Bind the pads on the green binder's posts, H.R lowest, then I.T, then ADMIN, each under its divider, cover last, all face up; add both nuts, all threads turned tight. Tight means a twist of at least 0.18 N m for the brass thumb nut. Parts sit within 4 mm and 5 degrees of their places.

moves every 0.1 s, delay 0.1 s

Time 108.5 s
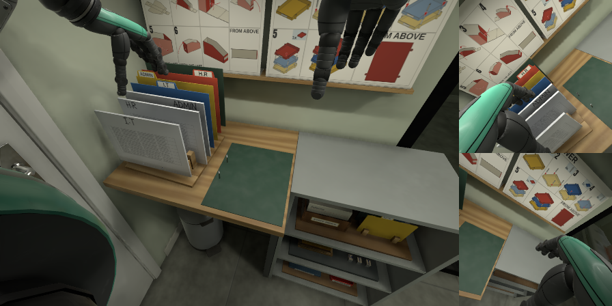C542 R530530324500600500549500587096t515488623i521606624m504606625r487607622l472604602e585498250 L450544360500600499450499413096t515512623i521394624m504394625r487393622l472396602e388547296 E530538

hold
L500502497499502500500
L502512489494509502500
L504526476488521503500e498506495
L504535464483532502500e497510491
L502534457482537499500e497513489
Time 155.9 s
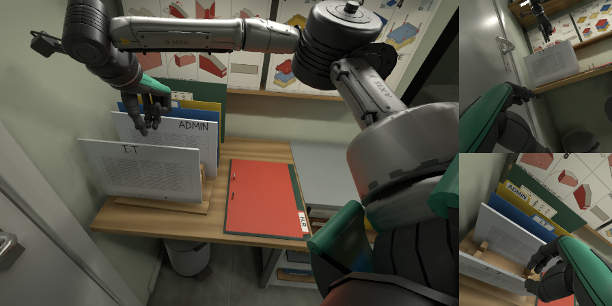C540 R451568350500600497516504599014t515532625i523561626m507562625r490540566l478539559e532518334 L431645236527559576518574436096t515512623i521394624m504394625r487393622l472396602e470586143 E462536

R483519503503495500500
R494508502501498501500
hold
R502500500
hold
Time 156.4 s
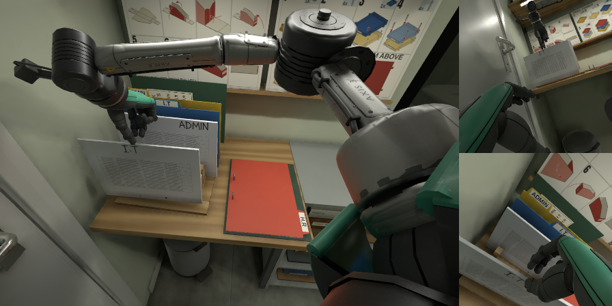C540 R445574351500600500509500600014t515532625i523561626m507562625r490540566l478539559e529520333 L431645236527559576518574436096t515512623i521394624m504394625r487393622l472396602e470586143 E462536

hold
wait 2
R500500500
hold
hold
R501507499500499500500
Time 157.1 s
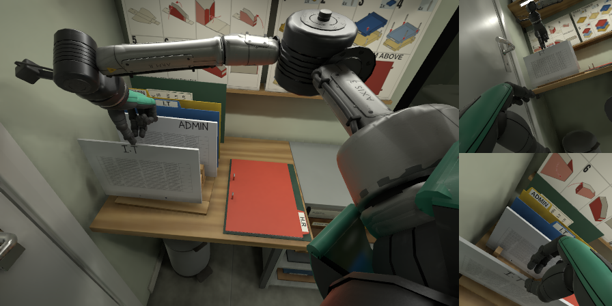C540 R445574351500600500509500600014t515532625i523561626m507562625r490540566l478539559e529520334 L431645236527559576518574436096t515512623i521394624m504394625r487393622l472396602e470586143 E462536

R502514498
R502516499500499500500
R501513499
R501511500
R500510500
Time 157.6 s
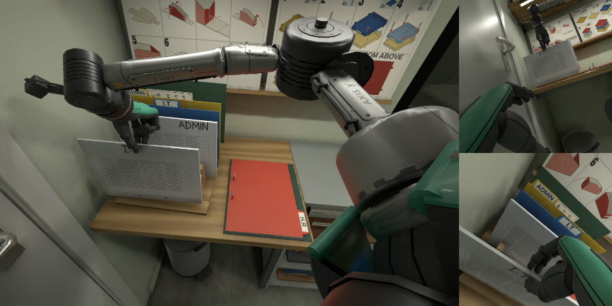C540 R446581350500600500507500600014t515532625i523561626m507562625r490540566l478539559e529522334 L431645236527559576518574436096t515512623i521394624m504394625r487393622l472396602e470586143 E462536

R500507500
hold
hold
Rt500504500i500496500m499497500
Rt500506500i500494500m499494500
Rt500506500i500493500
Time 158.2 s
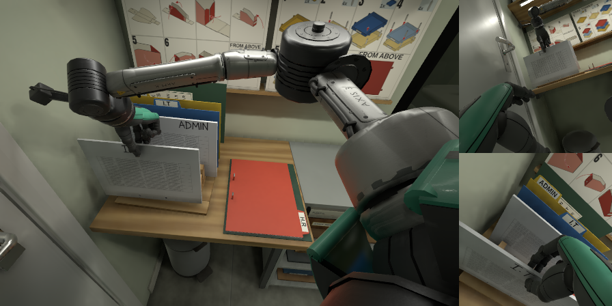C540 R446583350500600500507500600010t515534625i523559626m506560626r490540566l478539559e529524334 L431645236527559576518574436096t515512623i521394624m504394625r487393622l472396602e470586143 E462536

Rt500506499i500493499m500494499
Rt500501499i500497499m500494499
Rt500503499i500497499m500499500
R500498500t501512496i499494498m500498498r500500499l501500499
R500492500t502521493i498490497m500494497r500500497l501500497
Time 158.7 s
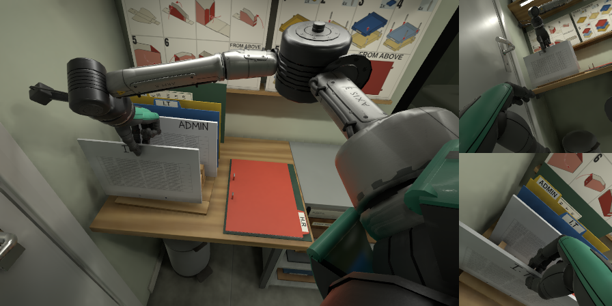C540 R446583350500600500508500600003t515536625i524554626m506554626r490540566l478539559e529524334 L431645236527559576518574436096t515512623i521394624m504394625r487393622l472396602e470586143 E462536

R500484500t502526490i497487495m499490495
R500475500t502524490r500500497l501500497
R501469499i496487494m499488494r500500497
R501466499l500500498
R500470499t504524490r500500497l500500498
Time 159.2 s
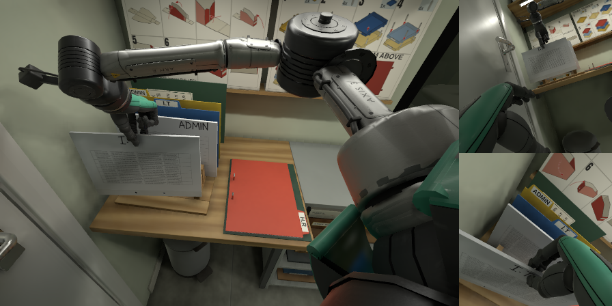C540 R446573350500600500508500600000t515539625i525553626m506555626r490540561l479539555e530519333 L431645236527559576518574436096t515512623i521394624m504394625r487393622l472396602e470586143 E462536

R500480500
R500492500r500501497l500501498
hold
hold
R522499498495500500500r499501499l500501499
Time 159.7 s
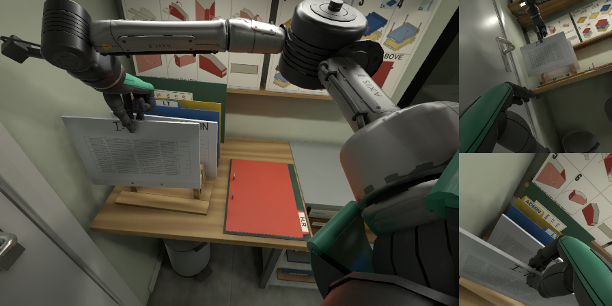C540 R446566350500600500508500600000t515539625i524553626m506555625r490541558l479540553e530517333 L431645236527559576518574436096t515512623i521394624m504394625r487393622l472396602e470586143 E462536

R545499496490500500500
R559499495487500501500
R559499495486499501500r500501499l500501499
R558500494486499501500
R556500494486500501500
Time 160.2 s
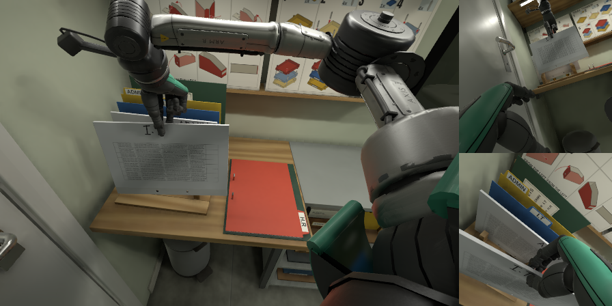C540 R466566348498599484507516598000t515539625i524553626m506555625r490542557l478542552e551520334 L430645235527559576518574436096t515512623i521394624m504394625r487393622l472396602e469586143 E462536

R556500494486500500500
R557500494486500500500
R558500494486500500500
R557500495486500501500
R557501495486500501500
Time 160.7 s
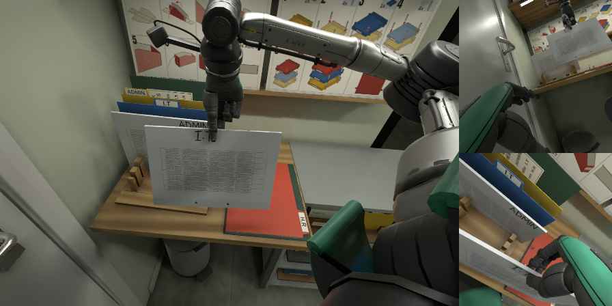C540 R498566344497592460507540591001t515538625i524553626m506554625r490542556l478542551e583530323 L430645236527559576518574436096t515512623i521394624m504394625r487393622l472396602e470586143 E462536

R556501495487500501500
R556503496488503500500
R554505498490507500500
R549509501492512501500
R543511504494515501500e521516472 Le500500500
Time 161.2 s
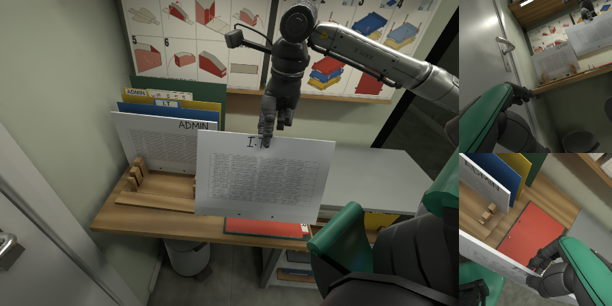C540 R523568341492583444510556582001t515538625i524553626m506554625r490542556l478542551e598536310 L430645236527559576518574436096t515512623i521394624m504394625r487393622l472396602e470586143 E462536

R534512505493517502500
R527511506491517503500
R522512506490516503500
R520512505490516503500
R518512505490516504500
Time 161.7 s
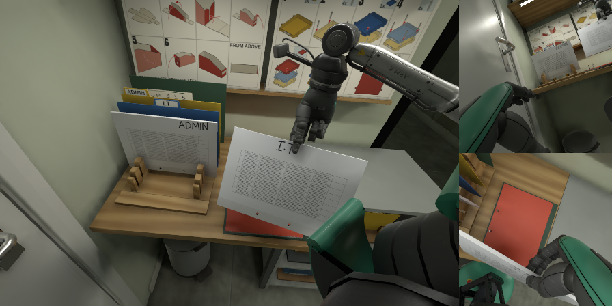C540 R540573344472574438529568568001t515538625i524553626m506554625r490542556l478542551e606542298 L430645236527559576518574436096t515512623i521394624m504394625r487393622l472396602e470586143 E462536

R517512505490516505500
R515512505491516505500
R514512505491516505500t505525489m499490495r500501500
R512512504491516506500e503507491
R511513504491516506500
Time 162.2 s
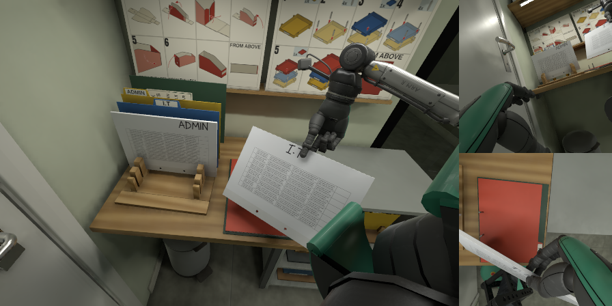C540 R548580346446559439540581543001t515537625i524553626m506554625r490543556l478542551e608544292 L430645236527559576518574436096t515512623i521394624m504394625r487393622l472396602e470586143 E462536

R510514505492516507500
R509514505492516507500
R508514504493517508500
R507514504493517508500
R506515504493516509500
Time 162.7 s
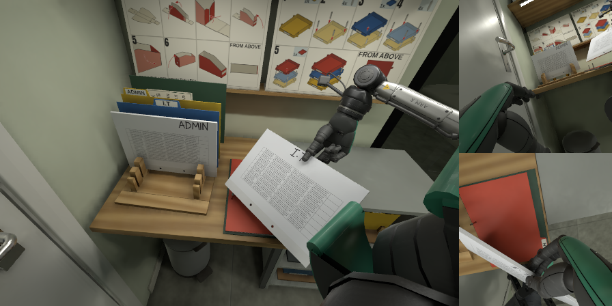C540 R551587349426544450539589522001t516537625i524553626m505554625r490543556l478542551e610546288 L430645235527559576518574436096t515512623i521394624m504394625r487393622l472396602e470586143 E462536

R504515504494516509500
R503515504495516510500e502511488
R503515504495516510500
R502516504495516510500t504526489m500491496
R501516504496516510500
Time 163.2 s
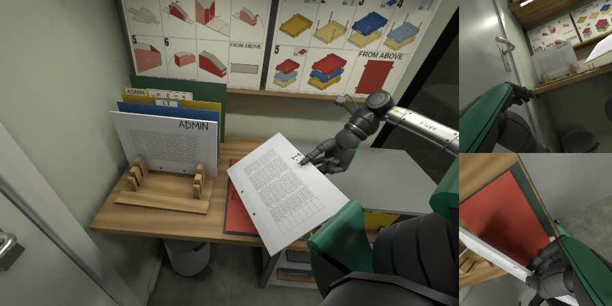C540 R553595352407525472526597501001t516537625i524553626m505554625r490543556l478542551e611550281 L431645235527559576518574436096t515512623i521394624m504394625r487393622l472396602e470585143 E462536

R500516504497516511500
R500516504497516511500
R499517504497515512500
R499519506497514513500e497518490
R497523508498511515500
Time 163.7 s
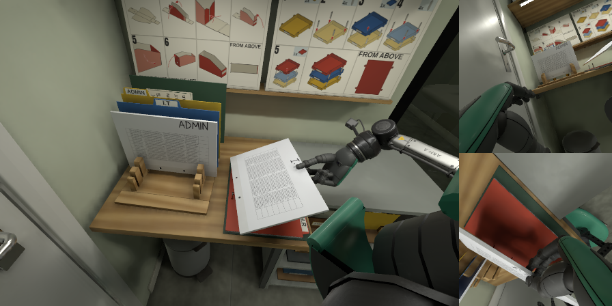C540 R553602355400508496509599491001t516537625i524553626m506554625r490543556l478542551e612554276 L431645235527559576518574436096t515512623i521394624m504394625r487393622l472396602e470585143 E462536

R496525509499508516500
R497517506499504511500
hold
hold
hold
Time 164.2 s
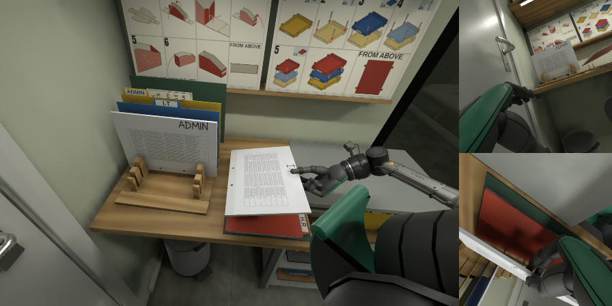C540 R552611359401489508488599489001t516537625i524553626m506554625r490543556l478542551e609562276 L430645235527559576518574436096t515512623i521394624m504394625r487393622l472396602e470586143 E462536

hold
R500499500501500501500
R500498499
R500498499
hold
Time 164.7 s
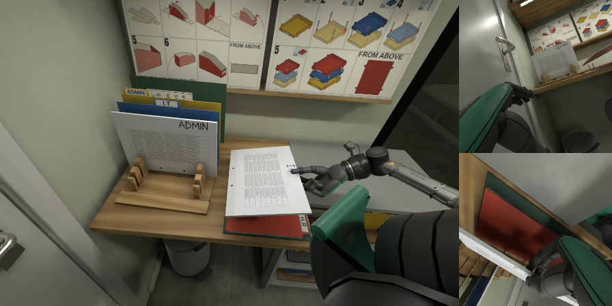C540 R552611359401489508488599490001t516537625i524553626m506554625r490543556l478542551e609562276 L430645235527559576518574436096t515512623i521394624m504394625r487393622l472396602e470586143 E462536

hold
R501506498504502499500
R502511497507503498500
R502509497505502498500
hold
